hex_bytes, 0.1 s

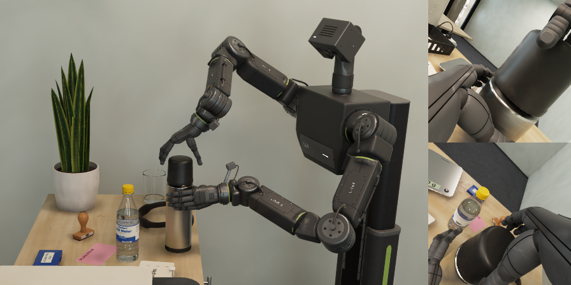R -72 577 1805, 1 100 0, -100 1 -4, 81, tips 13 -15 101, 17 94 102, 4 94 103, -11 94 100, -24 91 83. L -74 668 1807, -85 17 49, 51 7 86, 81, tips 12 25 95, 18 -104 95, 3 -104 97, -11 -104 93, -24 -98 77. Camera 851, 1 27 96, 100 -4 0

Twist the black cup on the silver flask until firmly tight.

7FC7FD80380080080000080082D80D7FF7EB8038007DA80A8007E580D7FF7E08137FC8018058008008000008007ED80D7FF81B8097FF8178147FF81A814803830832
